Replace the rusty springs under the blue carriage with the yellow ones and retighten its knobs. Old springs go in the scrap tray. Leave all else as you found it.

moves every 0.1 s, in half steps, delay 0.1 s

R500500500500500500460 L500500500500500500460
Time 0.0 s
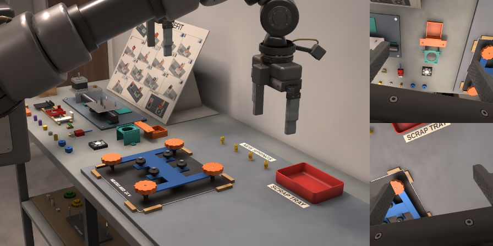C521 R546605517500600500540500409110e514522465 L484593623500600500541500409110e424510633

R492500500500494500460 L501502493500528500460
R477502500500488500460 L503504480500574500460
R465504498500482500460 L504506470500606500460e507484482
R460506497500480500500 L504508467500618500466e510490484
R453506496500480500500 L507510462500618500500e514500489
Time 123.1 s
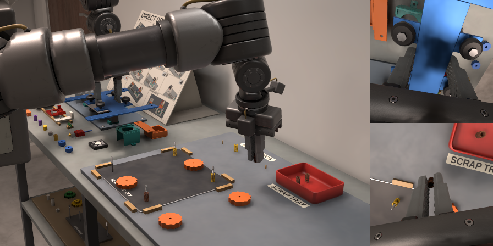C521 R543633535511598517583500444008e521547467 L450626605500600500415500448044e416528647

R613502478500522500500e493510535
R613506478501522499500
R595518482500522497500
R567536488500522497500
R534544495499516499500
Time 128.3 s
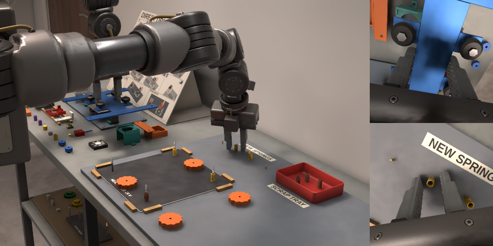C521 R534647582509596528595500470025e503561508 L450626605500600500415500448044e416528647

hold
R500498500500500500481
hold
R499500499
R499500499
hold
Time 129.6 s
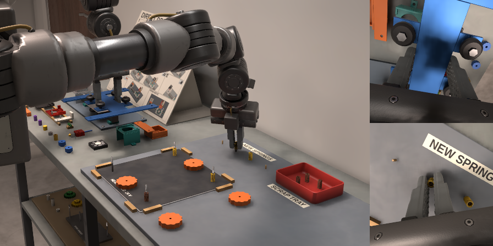C521 R534645582509596528595500470009e503560508 L450626605500600500415500448044e417528647

R473436487500492500500
R442444476500488500500e530444451
R410464463500488500500e534454441
R393484454499488501500e529472449
R387494454499490501500e521482459
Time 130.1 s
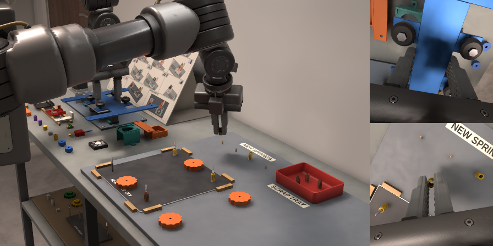C521 R521633576507595529597499477009e509549499 L450626605500600500415500448044e416528647

R387500454500490503500e514488472
R386502453499488501500
R387500454499488501500
R386502453500488500500
R387502454500490500500
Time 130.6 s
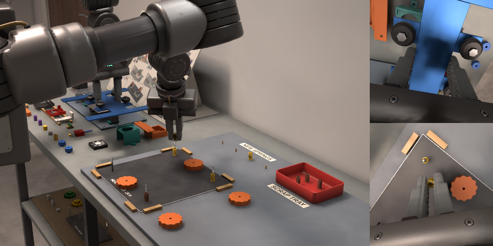C521 R493633565505595529599499487009e512546492 L450626605500600500415500448044e416528647

R386502453499490501500e487494521
R387500454499490501500e481488530
R391500456499488501500e477490537
R410500463499488501500e474490537
R432500471499490501500e479494530
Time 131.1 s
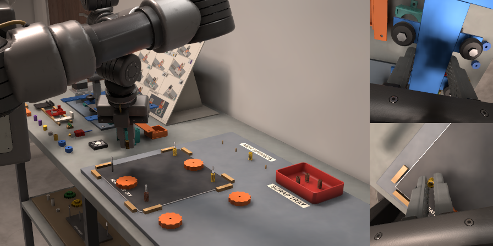C521 R465633554502595530600500496009e509545497 L450626605500600500415500448044e416528647

R462502484
R486500494500496500500
hold
hold
hold
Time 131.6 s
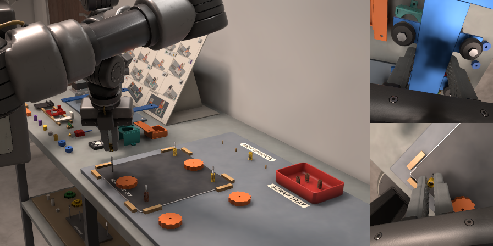C521 R459633551500596529600500500009e506544501 L450626605500600500415500448044e416528647

R500502500
R500508500
R500512500501502501500
R500512500
R500512500
R499512499
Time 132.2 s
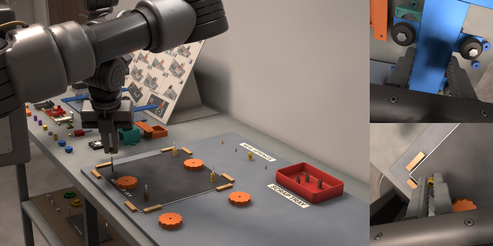C521 R459635552500595530600500499009e507546501 L450626605500600500415500448044e416528647

R499512499
R500512500
R500512500
R500512500
R500512500
